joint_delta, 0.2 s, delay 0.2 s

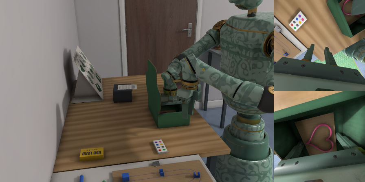R joints 65 1 -72 73 91 -116 16, 485 29 15, 0 0 -100, 100 -5 0, 110. L joints 65 43 -55 107 120 -135 51, 475 230 128, 0 0 -100, -80 -61 0, 35. Torso joints 304. Base. Camera 844 1050 595, -17 -91 -38, -98 20 -3

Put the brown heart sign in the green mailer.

R529506502530554457545501 L490471527440475489390540 B500500500
